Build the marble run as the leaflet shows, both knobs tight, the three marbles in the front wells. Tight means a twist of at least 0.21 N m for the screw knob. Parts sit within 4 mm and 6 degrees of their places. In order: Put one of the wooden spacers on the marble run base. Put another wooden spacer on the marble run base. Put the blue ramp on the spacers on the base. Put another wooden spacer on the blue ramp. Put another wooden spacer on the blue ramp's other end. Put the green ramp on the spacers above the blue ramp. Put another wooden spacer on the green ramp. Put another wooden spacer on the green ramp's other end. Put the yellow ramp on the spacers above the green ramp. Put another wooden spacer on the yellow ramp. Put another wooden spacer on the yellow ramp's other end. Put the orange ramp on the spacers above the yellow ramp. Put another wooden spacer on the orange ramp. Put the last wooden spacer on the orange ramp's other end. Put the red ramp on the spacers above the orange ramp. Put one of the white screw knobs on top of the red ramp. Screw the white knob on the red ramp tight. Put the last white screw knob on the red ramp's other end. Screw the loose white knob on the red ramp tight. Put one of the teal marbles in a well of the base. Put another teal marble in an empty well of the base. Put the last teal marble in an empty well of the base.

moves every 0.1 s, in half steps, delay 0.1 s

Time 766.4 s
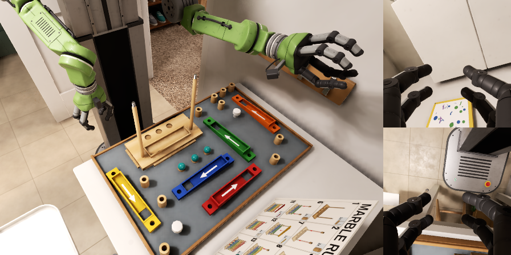C549 R427655390493600506568500574044t518470647i518529647m482529647r482470647e379563434 L583567352561484423544588516043t518530647i518471647m482470647r482529647e495585459

L437582539571514493500
L435596548568514496500
L435604554562514501500
L436606557557514505500
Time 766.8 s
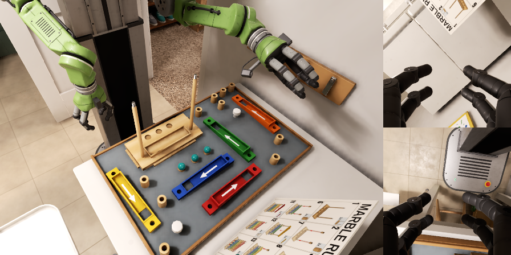C549 R427655390493600506568500574044t518470647i518529647m482529647r482470647e379563434 L569585359553521418553568551043t518530647i518471647m482470647r482529647e488583469

L437602561552514506500
L437600563550514508500
L436596567547516509500
L432592572545516510500
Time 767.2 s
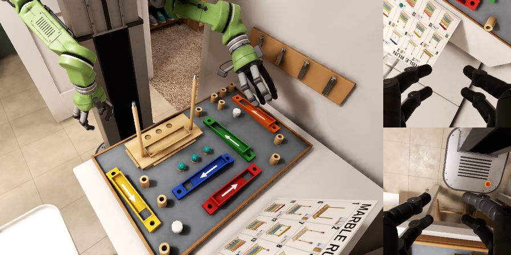C549 R427655390493600506568500574044t518470647i518529647m482529647r482470647e379563434 L555609373544554428556546569043t518530647i518471647m482470647r482529647e481580478

L431588576543518510500
L430582580542518512500
L431578584542518512500
L430572588540520513500
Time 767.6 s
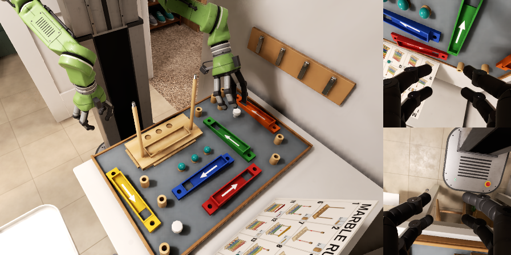C549 R427655390493600506568500574044t518470647i518529647m482529647r482470647e379563434 L540628390530578445563527573043t518530647i518471647m482470647r482529647e476577487

L429568592540522513500
L430562595540520513500
L431554599537520515500
L431548605537522515500
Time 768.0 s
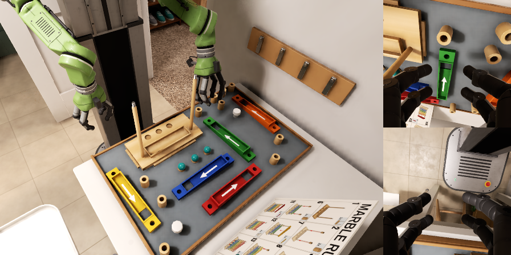C549 R427655390493600506568500574044t518470647i518529647m482529647r482470647e379563434 L524644411516593467572512568043t518530647i518471647m482470647r482529647e472572495

L432542608537522515500
L437536605537522517500
L446526595531520515500
L458516577526516511500
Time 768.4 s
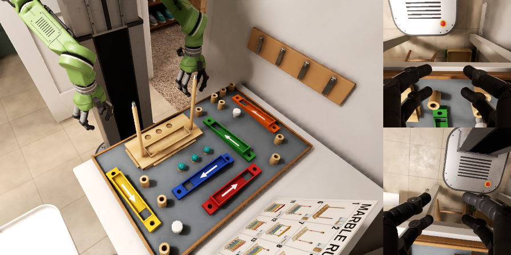C549 R427655390493600506568500574044t518470647i518529647m482529647r482470647e379563434 L509653435502600492582503558043t518530647i518471647m482470647r482529647e470567502

L469510558521512508500
L481506538513508506500
L491502518
Le492524506
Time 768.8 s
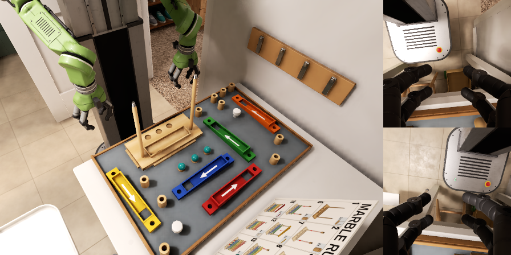C549 R427655390493600506568500574044t518470647i518529647m482529647r482470647e379563434 L501655449496600507587500550043t518530647i518471647m482470647r482529647e469564506

Le495526503
Le495526503
hold
Le495526505
R502500499 L503502497
hold
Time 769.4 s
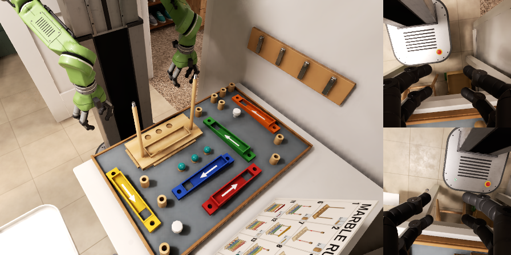C549 R427655390493600506568500574044t518470647i518529647m482529647r482470647e379563434 L501656449495600508587500549043t518530647i518471647m482470647r482529647e469564506

Re495528509 L501500498
Re495528509
Re495528509 Le496524505
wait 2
Re505490497 L511492484493498496500t500498500i500501500m500502500r500499500
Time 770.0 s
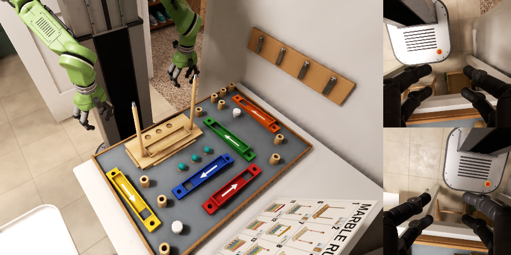C549 R427655390493600506568500574044t518470647i518529647m482529647r482470647e379563434 L501656449495600508587500549043t518530647i518471647m482470647r482529647e469564506

L519484468486496492500t500497499i500505499m500504499r500495499
L527478454479496488500t500493499i500511498m500510498r500489498
L535474441471494484500t500499500i500501500m500501500r500499500
L540472430470492481500t500502501m500498501r500503501
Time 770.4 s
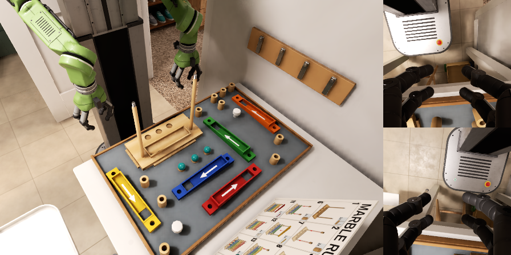C549 R427656390493600506568500574044t518470647i518529647m482530647r482470647e380562434 L505653443501600498586501551036t518526646i518475646m482474646r482525646e468562506

L540478424470492479500t500503501i500495501r500505501
L532486430469492479500
L521490439469492479500
L511490453469492477500
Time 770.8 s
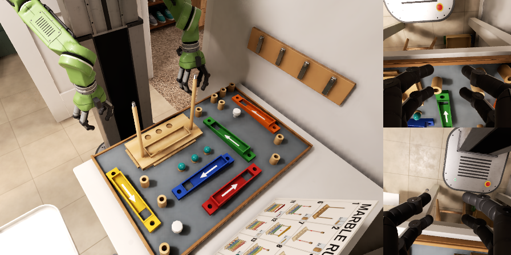C549 R427655390493600506568500574044t518470647i518529647m482530647r482470647e379562434 L513648427516596476583500556039t518528647i518473647m482473647r482527647e473563508

L503490466469492477500
L502494471470494479500
L504500470472496480500
L508514471480496484500
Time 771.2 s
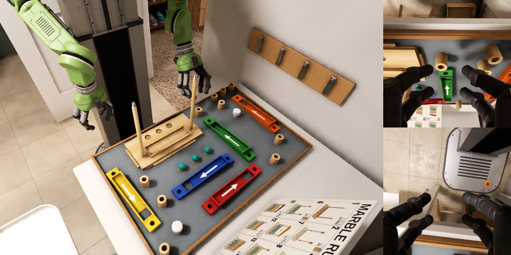C549 R427655390493600506568500574044t518470647i518529647m482530647r482470647e380562434 L515646418533585458579500561039t518528647i518473647m482473647r482528647e496563515

L512524472488496490500
L507518483495498496500
L502506494
Le500510508
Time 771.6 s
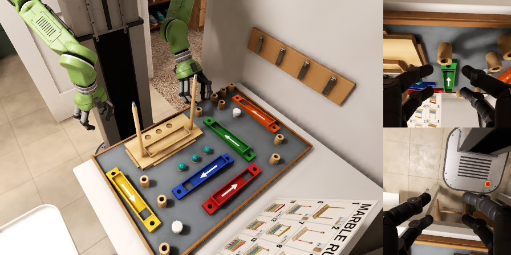C549 R427655390493600506568500574044t518470647i518529647m482530647r482470647e379562434 L517649413540577450578500562039t518528647i518473647m482473647r482528647e504566511

Le502510509
hold
L503502497
L508514488
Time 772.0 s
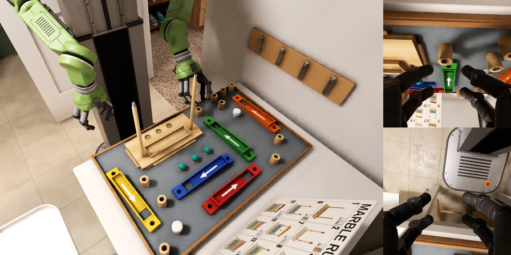C549 R427655390493600506568500574044t518470647i518529647m482530647r482470647e379562434 L517649413540577450578500562039t518528647i518473647m482473647r482528647e504566512

L510528478
L509534482
L505534491
L501522496
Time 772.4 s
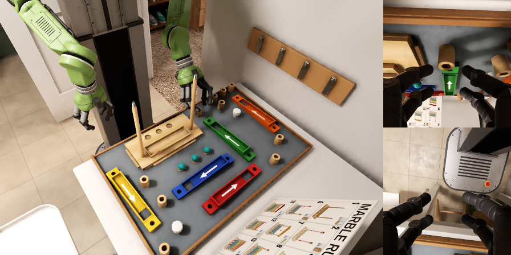C549 R427655390493600506568500574044t518470647i518529647m482530647r482470647e379562434 L518654410540577450578500562039t518528647i518473647m482473647r482528647e498570509

hold
hold
L500500500t500497500i500503500m500503500r500497500
Lt500491500i500509500m500509500r500491500
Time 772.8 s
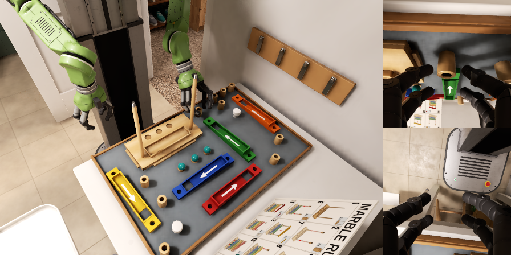C549 R427655390493600506568500574044t518470647i518530647m482530647r482470647e379562434 L519657409540577450578500562039t518528647i518473647m482473647r482528647e497571507

Lt500488500i500512500m500512500r500488500
Lt500497499i500504499m500504499r500496499
Lt500493498i500510497m500510497r500490497
Lt500490496i500515494m500514494r500486494
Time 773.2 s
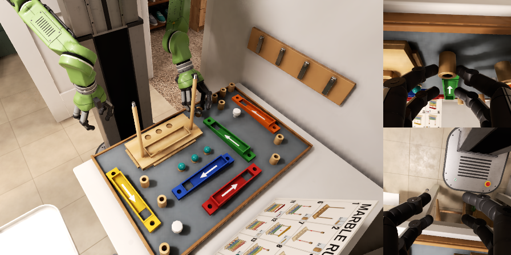C549 R427655390493600506568500574044t518470647i518529647m482530647r482470647e379562434 L518657409540577450578500562023t518519647i518480647m482482647r482518647e497571507

Lt500488496i500516494m500515494r500485494
Lt500488496i500516494m500511496r500489496
hold
Lm500504499
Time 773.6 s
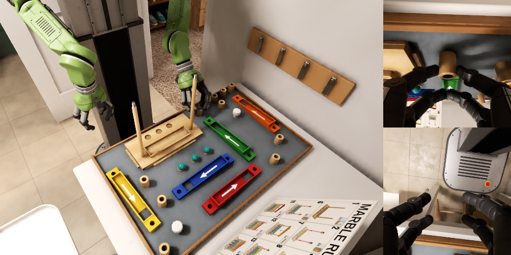C549 R427655390493600506568500574044t518470647i518530647m482530647r482470647e379562434 L519657409540577450578500562019t518518646i518482646m482494642r482506642e497571507

hold
L501496498
L501476498
L502450499
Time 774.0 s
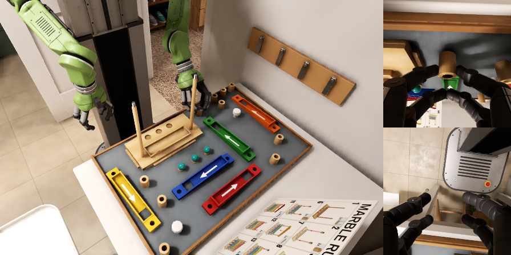C549 R427655390493600506568500574044t518470647i518530647m482530647r482470647e379562434 L519656409540577450578500562019t518517646i518482646m482494642r482506642e497571507

L504426499
L505410495
Re500498500 L508400492e481484524
L511394489
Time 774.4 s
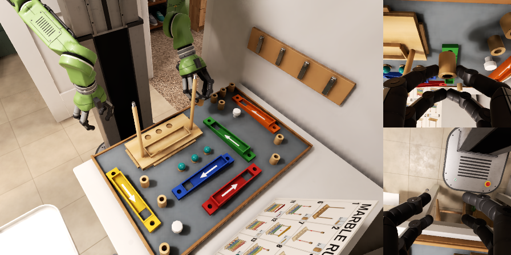C549 R427655390493600506568500574044t518470647i518530647m482530647r482470647e379562434 L519639409540577450578500562019t518517646i518482646m482494642r482506642e495566512

L510392486
L505392483
L500394479
L494394476499500498500
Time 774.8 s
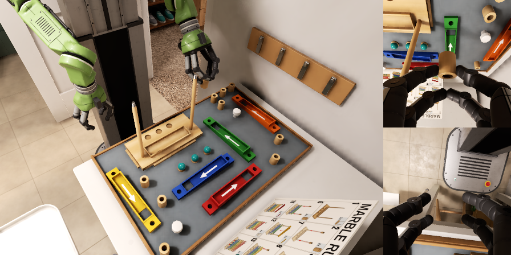C549 R427655390493600506568500574044t518470647i518530647m482530647r482470647e380562434 L521615406540577450578500562019t518517646i518482646m482494642r482506642e492563514

L489398472
L485402465
L472420451
L463444440
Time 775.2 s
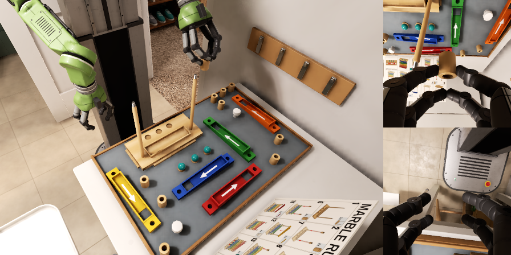C549 R427655390493600506568500574044t518470647i518530647m482530647r482470647e380562434 L518594399540576449578500562019t518517646i518482646m482494642r482506642e497564507

L466478443
L476502454502500501500
L489508474
hold
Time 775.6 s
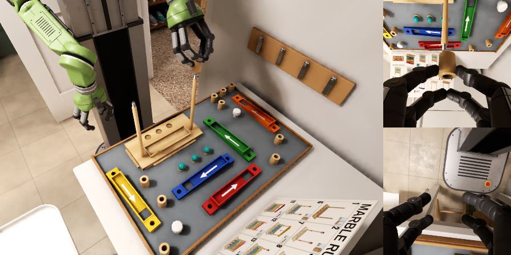C549 R427656390493600506568500574044t518470647i518529647m482530647r482470647e379562434 L511590388540577450578499562019t518517646i518482646m482494642r482506642e501570491

hold
hold
L500500500
hold
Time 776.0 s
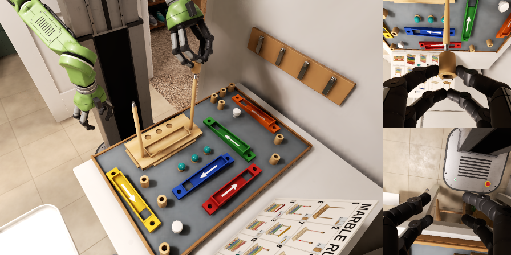C549 R427655390493600506568500574044t518470647i518530647m482530647r482470647e380562434 L511590388540577450578500562019t518517646i518482646m482494642r482506642e501570489

L501504498499500498500
L501508498499500496500
L498510499e504508499
Re499502502 L500510500e502510501
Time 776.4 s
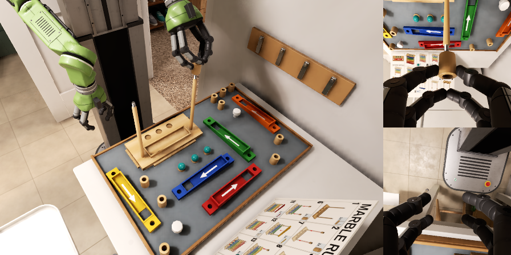C549 R427655390493600506568500574044t518470647i518529647m482530647r482470647e380562434 L511591388542576449578498562019t518517646i518482646m482494642r482506642e501571490

Re500498500 L500510500e501508502
L500510500e501504504
Re500498500 L500512500e501504504
hold
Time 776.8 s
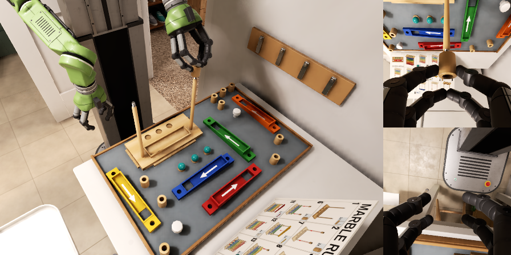C549 R427655390493600506568500574044t518470647i518530647m482530647r482470647e380562434 L511593388541576449578498562019t518517646i518482646m482494642r482506642e502572490

hold
hold
Re505490497 L501520498e503486511
L501542498e504486516
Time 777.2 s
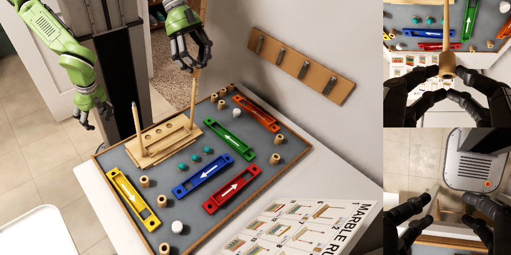C549 R427656390493600506568500574044t518470647i518529647m482530647r482470647e380562434 L511594388541576449578499562019t518517646i518482646m482494642r482506642e502572490

L502562501e505498518
L502576501
L502586501
L500592500
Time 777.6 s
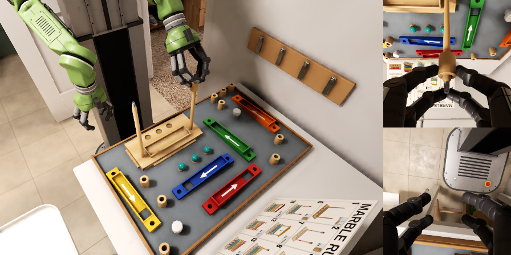C549 R427655390493600506568500574044t518470647i518530647m482530647r482470647e380561433 L511609388542576450578498562019t518517646i518482646m482494642r482506642e502572493

L499596502
L500596500
L500596500
L500594500
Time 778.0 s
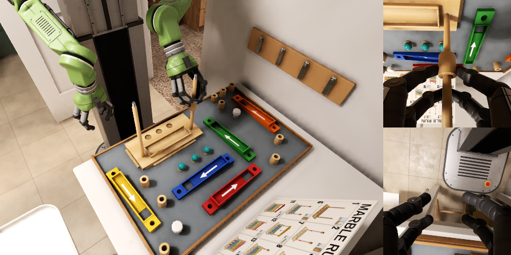C549 R427655390493600506568500574044t518470647i518530647m482530647r482470647e380561433 L511629388542576450578498562019t518517646i518482646m482494642r482506642e503574494

L499590502
L499584502
L500568500
L502548501t500491497i500512497m500503499r500497499
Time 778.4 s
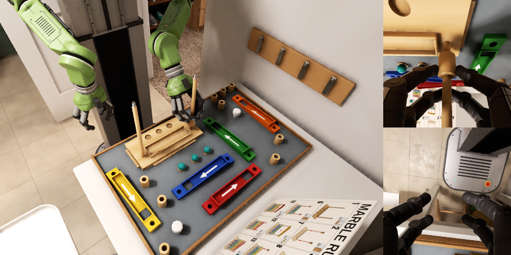C549 R427655390493600506568500574044t518470647i518530647m482530647r482470647e380561433 L511648388542575450578498562019t518517646i518482646m482494642r482506642e502577491

L500524500t500497499i500504499m500501500r500499500
L500508500t500501500i500499500m500499500r500501500
Lt500502500m500499500r500501500
Lt500502500i500499500m500498500r500502500
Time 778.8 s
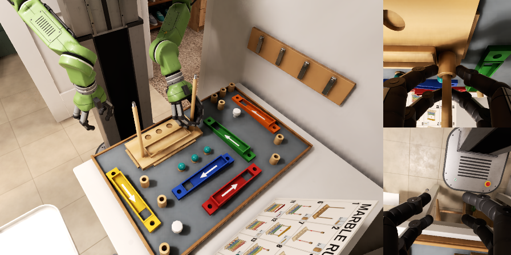C549 R427655390493600506568500574044t518470647i518530647m482530647r482470647e380561433 L511653388542576449578498562022t518518647i518480647m482493643r482507643e502579490

Lt500502500i500498500m500497500r500503500
Lt500505500i500494500m500491501r500509501
Lt500507500i500492500m500486503r500514503
Li500495500m500486503r500514503
Lm500489502r500511502
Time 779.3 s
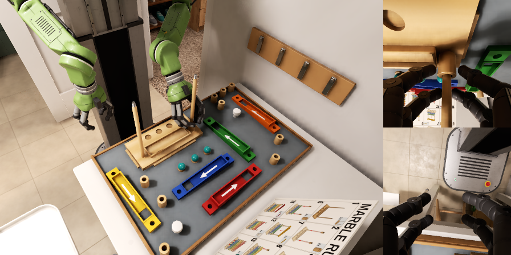C549 R427655390493600506568500574044t518470647i518530647m482530647r482470647e380561433 L511653388542576449578498562033t518524647i518475647m482485644r482515644e502579490

Lm500494501r500506501
Lr500504501
Lm500498501
hold
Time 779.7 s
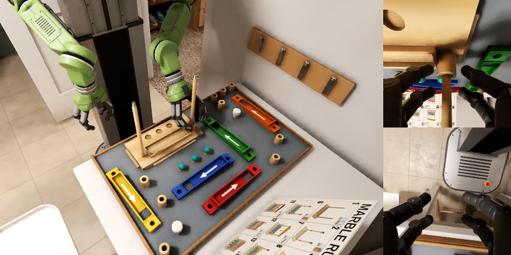C549 R427655390493600506568500574044t518470647i518530647m482530647r482470647e380561433 L511653388541576449578498562038t518527647i518473647m482474646r482526646e502579490

hold
L487490517
L472480534t500501500i500499500m500499500r500501500
L453480535498500499500
L436486520r500501500
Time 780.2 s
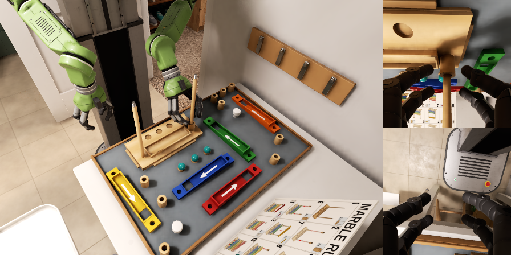C549 R427655390493600506568500574044t518470647i518530647m482530647r482470647e380561433 L507650393542576449578498562039t518527647i518473647m482473647r482527646e505577492

L428500482499502498500
L433510444499506498500
L462502414500516500500
L494488403501524502500
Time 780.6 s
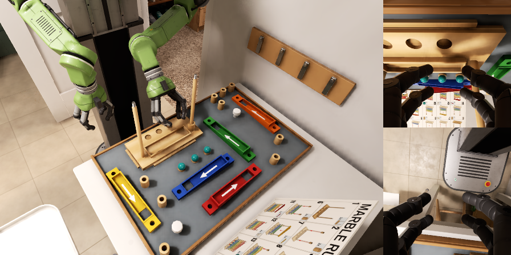C549 R427655390493600506568500574044t518470647i518530647m482530647r482470647e380561433 L493651386541574447581498559039t518528647i518472647m482472647r482528646e509580482

L518478399503526503500
L526472401501528502500
L526472401501532502500
L522474400501534502500
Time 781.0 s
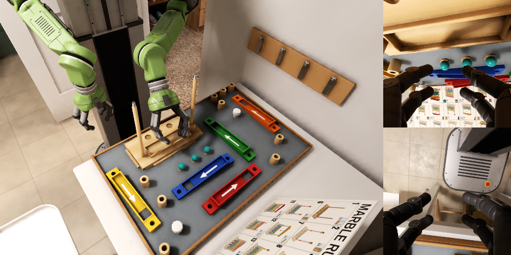C549 R427655390493600506568500574044t518470647i518530647m482530647r482470647e380561433 L495646365528576441591499542040t518528647i518472647m482472647r482528646e499582475

L511476401499534502500
L497484406500536500500
L481492403500536500500
L473500403500532500500
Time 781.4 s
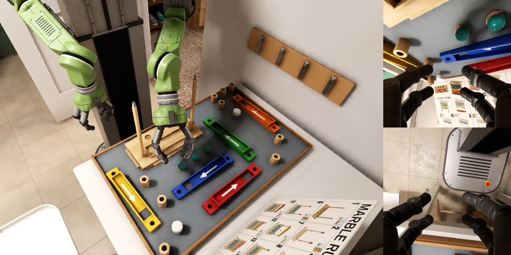C549 R427656390493600506568500574044t518470647i518530647m482530647r482470647e380561433 L496642343511576437599499517040t518528647i518472647m482472647r482528646e495583461

L473510411499526502500
L477520425499520502500
L484528446500512500500
L491530466500506500500
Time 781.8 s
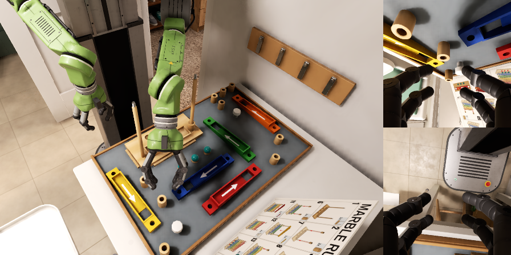C549 R427656390493600506568500574044t518470647i518530647m482530647r482470647e380561433 L490645325500576435600500499040t518528647i518472647m482472647r482528646e494582442

L497520487
L501506498
hold
hold
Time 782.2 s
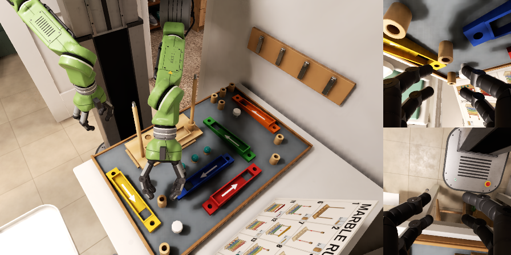C549 R427656390493600506568500574044t518470647i518530647m482530647r482470647e380561433 L490649321498576435600500498040t518528647i518472647m482472647r482528646e494581436

hold
hold
L499500504
hold
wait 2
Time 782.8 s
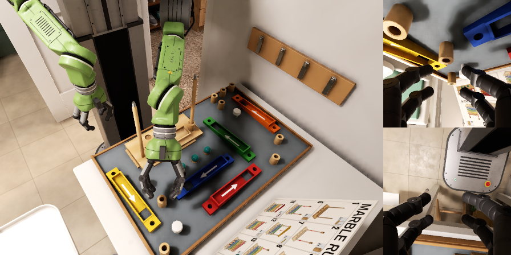C549 R427656390493600506568500574044t518470647i518530647m482530647r482470647e380561433 L489649322499576435600500498040t518528647i518472647m482472647r482528646e494581437

L498514491
L497528481
L497534482
L498534491
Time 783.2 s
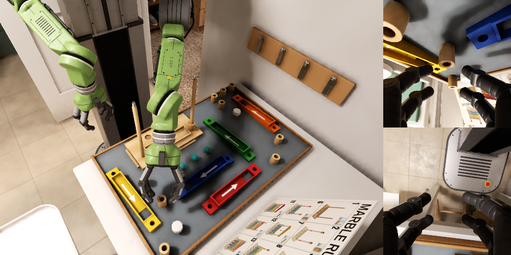C549 R427656390493600506568500574044t518470647i518530647m482530647r482470647e380561433 L489653319498576435600500498040t518528647i518472647m482472647r482528646e493580433

L500522500
L499506502500502500500
hold
Lt500497500i500503500m500503500r500497500
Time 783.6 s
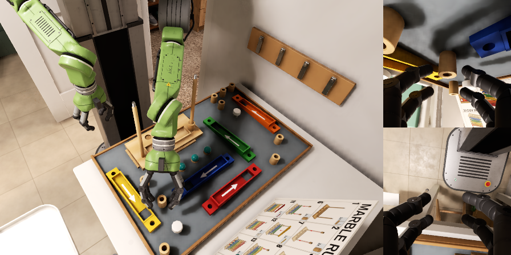C549 R427656390493600506568500574044t518470647i518530647m482530647r482470647e380561433 L489657318498576436600500497040t518528647i518472647m482472647r482528646e493580430

Lt500492500i500508500m500509500r500492500
Lt500488500i500512500m500512500r500488500
Lt500499500i500502500m500502500r500498500
Lt500495499i500508498m500508498r500492498
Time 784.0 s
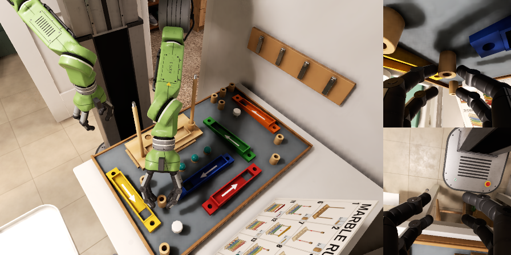C549 R427656390493600506568500574044t518470647i518530647m482530647r482470647e380561433 L489657318498576436600500497023t518519647i518480647m482481647r482519647e493580430

Lt500491496i500513495m500513495r500488495
Lt500486496i500518494m500518494r500483494
Lm500513495
Li500517494
